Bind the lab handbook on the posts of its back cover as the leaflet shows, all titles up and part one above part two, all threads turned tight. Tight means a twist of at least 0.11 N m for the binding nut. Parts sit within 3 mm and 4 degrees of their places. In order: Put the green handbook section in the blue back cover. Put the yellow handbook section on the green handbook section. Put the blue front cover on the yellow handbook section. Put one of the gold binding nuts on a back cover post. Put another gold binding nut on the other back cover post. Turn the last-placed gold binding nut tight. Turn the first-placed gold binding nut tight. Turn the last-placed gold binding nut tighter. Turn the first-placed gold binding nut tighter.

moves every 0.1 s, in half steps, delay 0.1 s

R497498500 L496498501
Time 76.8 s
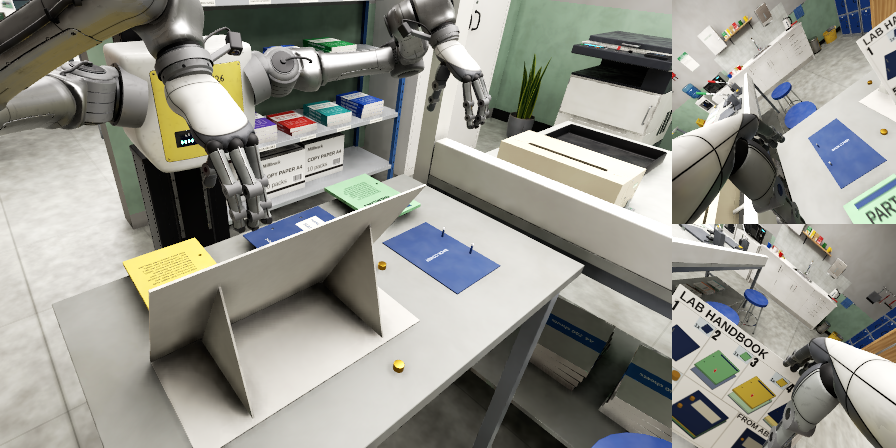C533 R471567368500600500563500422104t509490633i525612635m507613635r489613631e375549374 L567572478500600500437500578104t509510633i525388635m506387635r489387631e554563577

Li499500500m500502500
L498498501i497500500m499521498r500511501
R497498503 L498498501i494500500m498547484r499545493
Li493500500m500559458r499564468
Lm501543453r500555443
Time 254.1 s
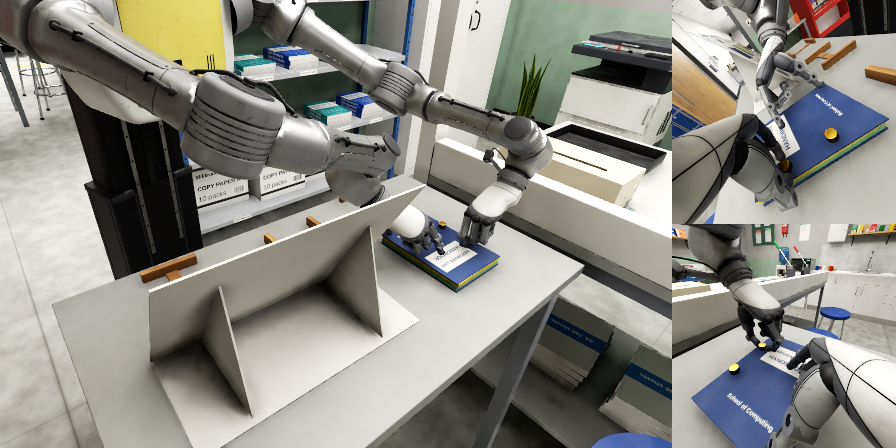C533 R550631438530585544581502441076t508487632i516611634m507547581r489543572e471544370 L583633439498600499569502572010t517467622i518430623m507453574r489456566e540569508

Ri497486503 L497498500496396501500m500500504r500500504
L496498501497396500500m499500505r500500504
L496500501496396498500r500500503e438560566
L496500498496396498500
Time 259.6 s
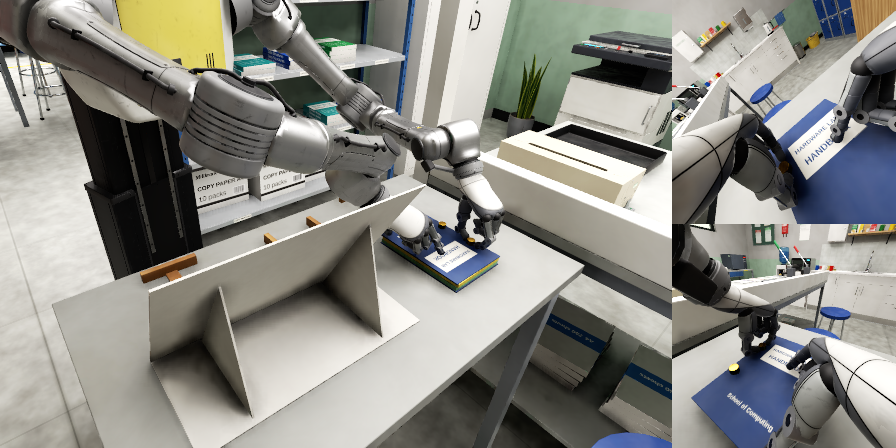C533 R550631438529585544581503441076t508487632i516611634m507547581r489543572e471544370 L582632440501600497435503576007t517466623i519432624m507453580r489456571e516594533

L500502497500538497500
L502502499502590499500t500497499i500501499
L504502502500612500500t501492498i501503498m500499499r500500499e585402522
L504502502500616500500t501488497i501506497m500500497r500500497
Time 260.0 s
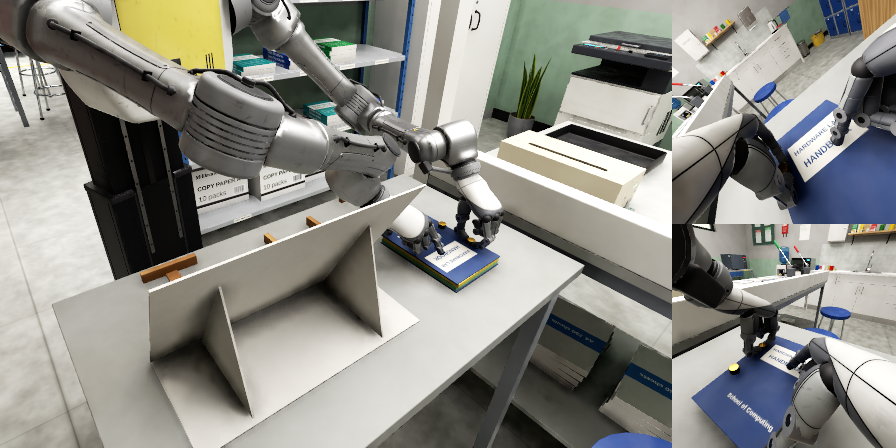C533 R550631438529585544581503441076t508487632i516611634m507547581r489543572e471544370 L582633440502600498462502593005t517465623i518435624m507453580r489456571e526582537

L504500499498618501500t501488496i501509496m500500496
L503500497500618503500t501489497i501509496r500500497
L500500494500620503500t501490497m500500497r500500497
L500498494500620503500t501491497m500500497r500500497
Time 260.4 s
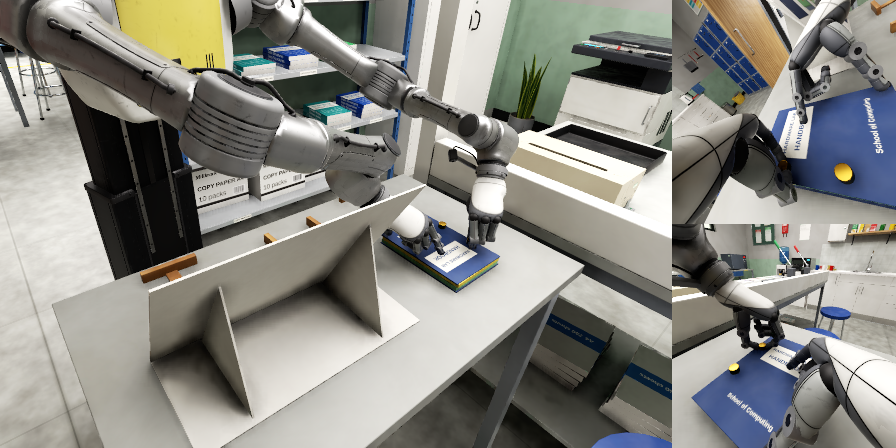C533 R550631438529585544581503441076t508487632i516611634m507547581r489543572e471544370 L582633440500600497534502594003t518463622i518434623m507453576r489456568e537571528

L500500494501620502500
L498500494503608503500t500494498i501506498
R496522501 L496498495504578502500t500499500i500502500m500500501r500500501
L496498498503544500500t500501500i500500501m500500502
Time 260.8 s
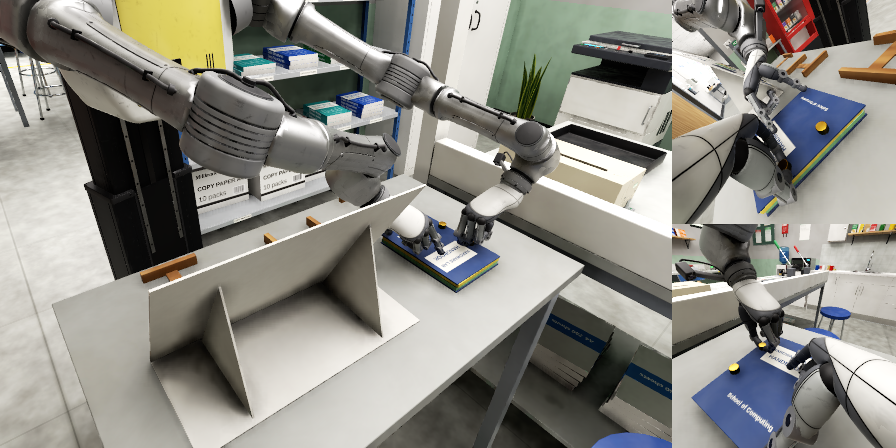C533 R550631438529585544581503441076t508487632i516611634m507547581r489543572e471544370 L582633439497600497592504540003t518462622i518434623m507453573r489456566e542561497

L497498500503520500500t500501500i500499500
Lt500501500
Lt500501500i500499499
Lt499504500i499497499
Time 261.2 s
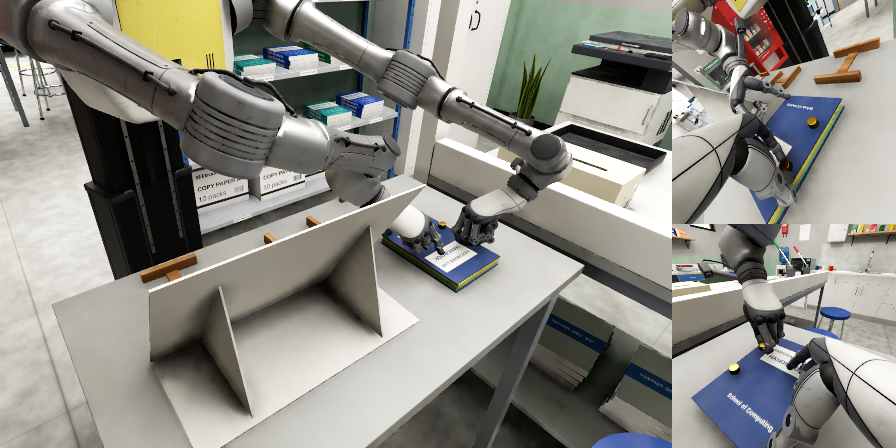C533 R550631438529585544581502441076t508487632i516611635m507547581r489543572e471544370 L582633439496600498598504521005t517464622i518432624m507453575r489456567e541557485

hold
hold
Ri497487503 L493498504i500501500
L493496504
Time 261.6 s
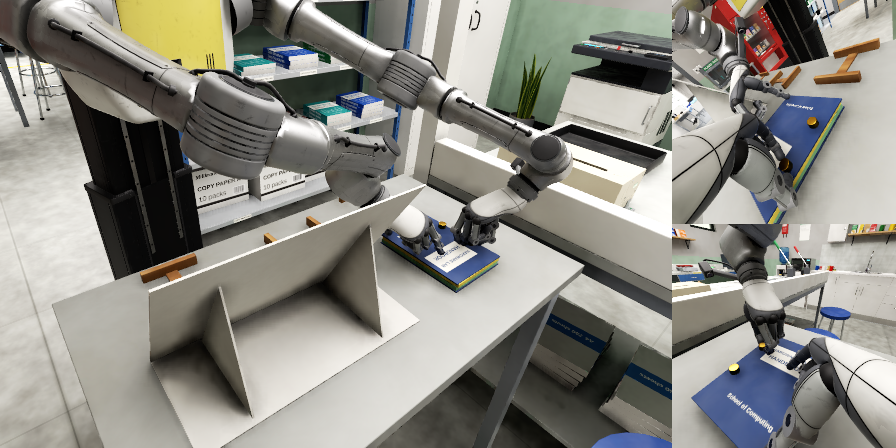C533 R550631438529585544581502441076t508487632i516611635m507547581r489543572e471544370 L582633439497600499598504521010t517467622i518429623m507453575r489456567e541557485

Ri497487502 Lt500501500m500500502r500500502
Lt500501500i500500501m500500503r500500503
Ri497488502 Lt500501500i500499501m500500504r500500504
Lt500501500
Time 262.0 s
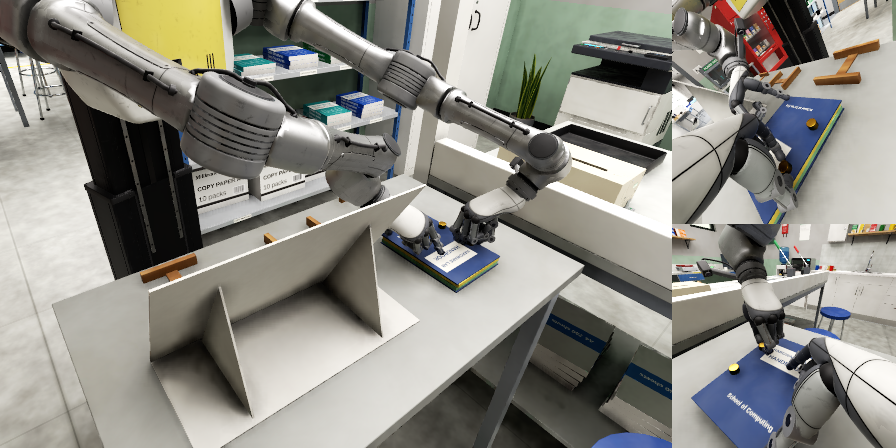C533 R550631438530585544581502441076t508487632i516610635m507547581r489543572e471544370 L582632439497600499598504521010t517468622i518430623m507453577r489456568e541558487

Ri497487503
R494524500
Ri497487502
L496500501500486500500
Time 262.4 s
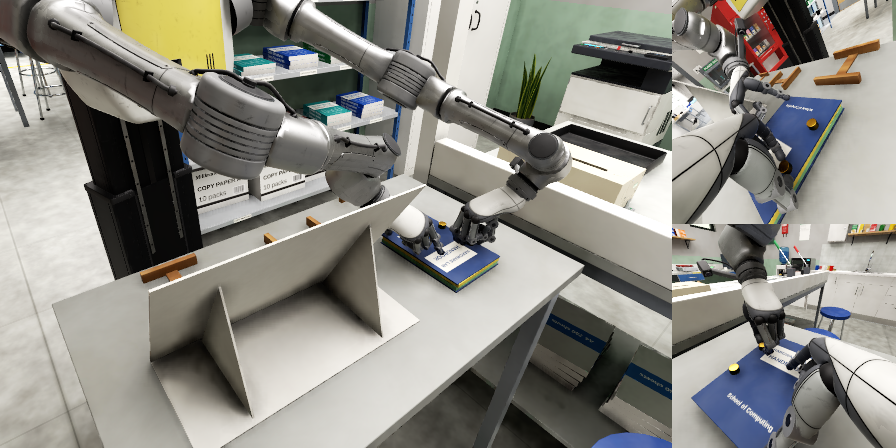C533 R550631438529585544581503441075t508487632i516610635m507547581r489543572e471544370 L582632439496600499598504521011t516469622i518429624m507453579r489456571e541558487

L498502501500444500500
R494524502 L500500503500404500500
L501498507499386498500
L500498506497380500500e473550660
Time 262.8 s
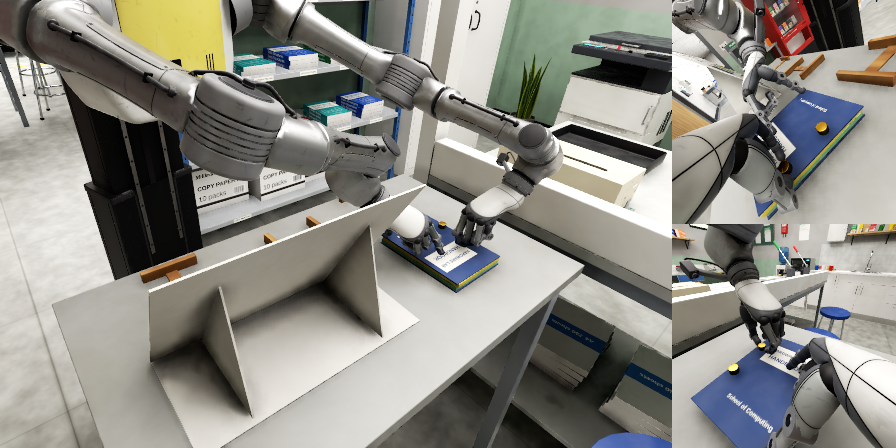C533 R550631438530585544581503441076t508487632i517611635m507547581r489543572e471544370 L582633439498600499585502553012t516469622i518429624m507453579r489456571e542564503

L498500504497380500500
L497500503496382498500
L496498501496382498500m500500501e443554588
L493498498496382498500t500498500i500502500
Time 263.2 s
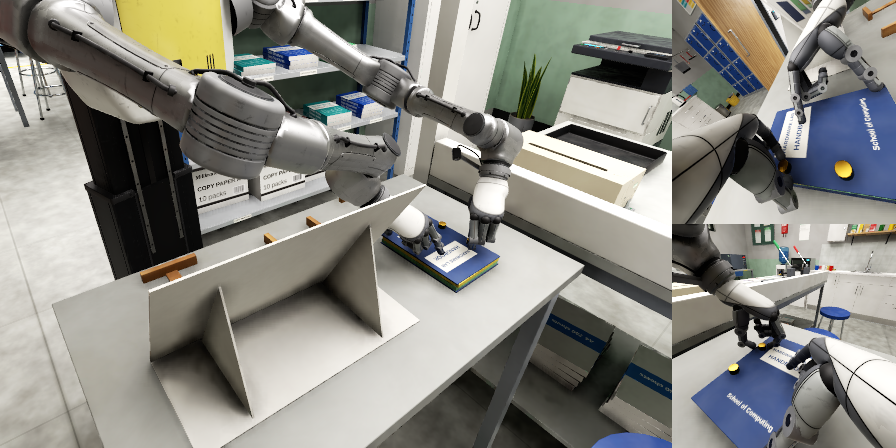C533 R550631438530585544581503441076t508487632i517611634m507547581r489543572e471544370 L582633440500600499507501600012t516469622i518429624m507453580r489456571e532575536

L495498497495382497500t500496500i500505500
L496498495496392495500
L497500497497422497500t501496500i501505500
L499502498500470497500t501496500i500500499
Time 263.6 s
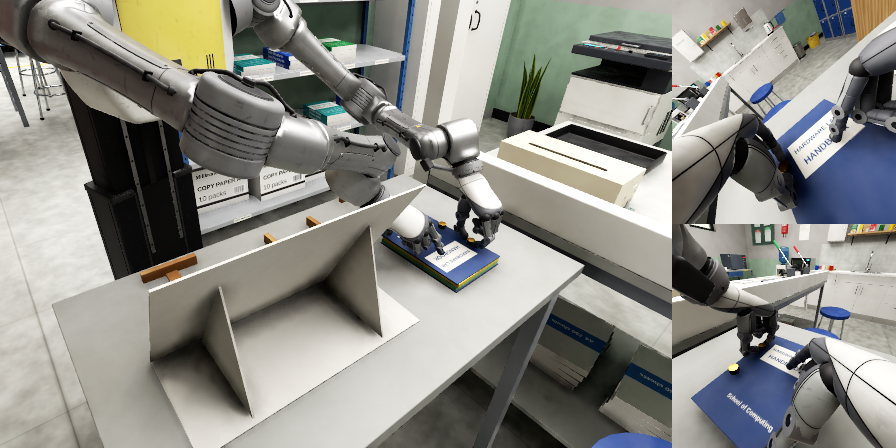C533 R550631438530585544581503441076t508487632i517611634m507547581r489543572e471544370 L582632440501600498435502576007t517466622i518432624m507454580r489456571e519591535

L500502500500538497500t501496500
L500502500500590497500t500499500i500503499e561424532
L504500502500610500500t500497499i501508498m500500498r500500499
L506500500500612503500t500494498i502511497m500500496r500500497e577408479
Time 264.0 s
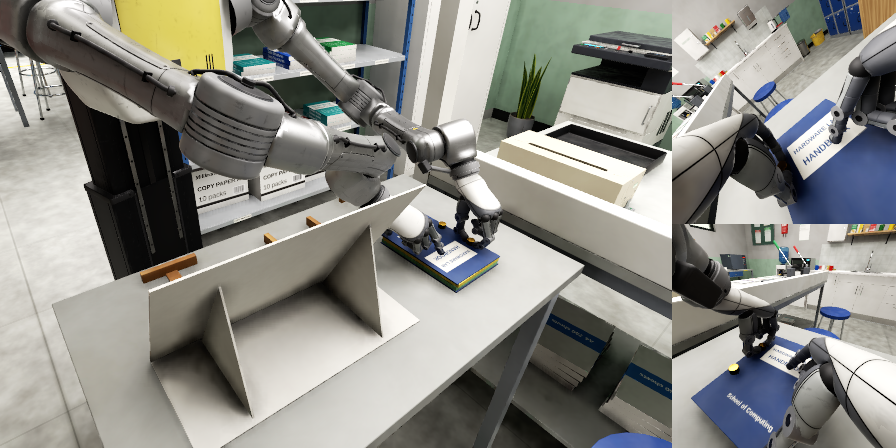C533 R550631438530585544581503441076t508487632i517611634m507547581r489543572e471544370 L581633440502600498463503593004t517464622i518433623m507453580r489456571e528579539

L506498500500614503500t501492497i502511496
L502498499498616501500t501491497m500500496r500500497
L500498497498618501500t500491497m500500497r500500497
Ri496487502 L500498497500620503500t500491497m500500497r500500497
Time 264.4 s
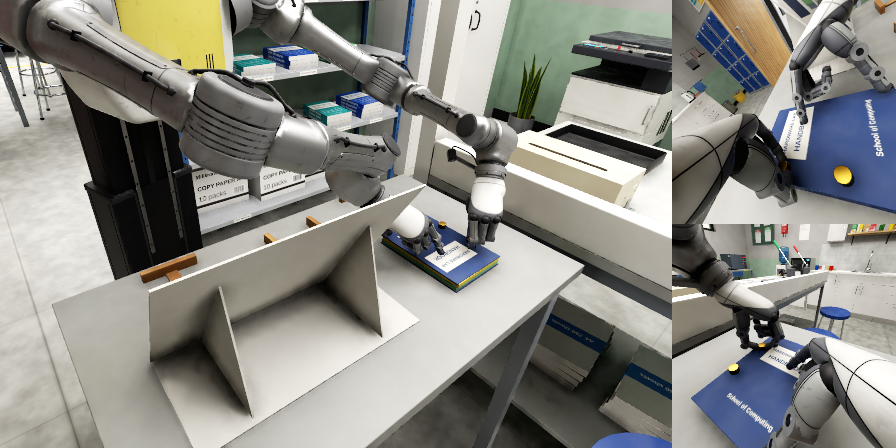C533 R550631438530585544581503441076t508487632i517611634m507547581r489543572e471544370 L582633440500600497541502591003t517463622i519435623m507453576r489456568e539568524

L499498496503620503500t500492497m500500497r500500497
R496522501 L499498496503612503500t500494498i501507498
L497496497501582502500t500498500i500502500m500500501r500500501
L496496498503548500500t500501500i500499500r500500502
